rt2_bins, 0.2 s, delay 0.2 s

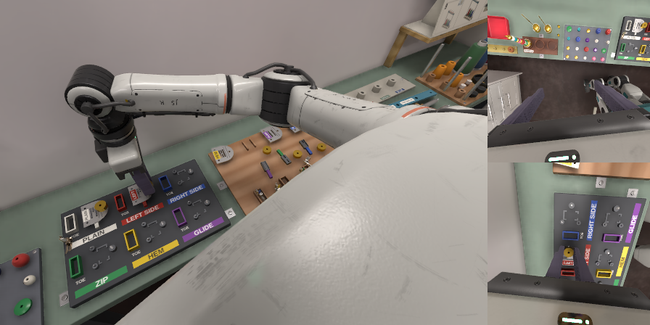R 505 -83 34, 1 1 -100, -95 30 0, 23. L 357 421 304, 0 0 -100, 0 -100 0, 128. Base. Head -42 52. Camera 125 -50 508, 46 -41 -79, -67 -74 0

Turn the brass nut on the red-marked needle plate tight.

0 128 128 128 128 128 140 178 128 128 128 128 128 128 0 128 128 128 128 128
